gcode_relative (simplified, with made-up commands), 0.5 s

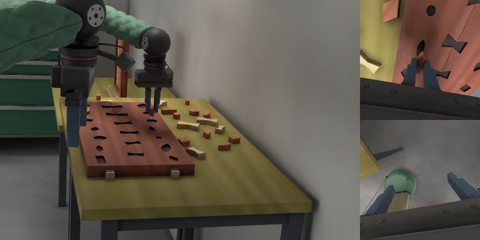R 494 -466 233, 0 0 -100, 0 -100 0, 110. L 641 313 63, 0 1 -100, -97 -26 0, 15. Base. Camera 604 -1499 568, 7 96 -28, 100 -5 8

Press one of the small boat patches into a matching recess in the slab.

T1 G91 G1 X-0.8 Y0.5 Z0.6
T2 G91 G1 X3.6 Y-9.6 Z-4.3 A-0.2 B-0.1 C-3.0 S0.1
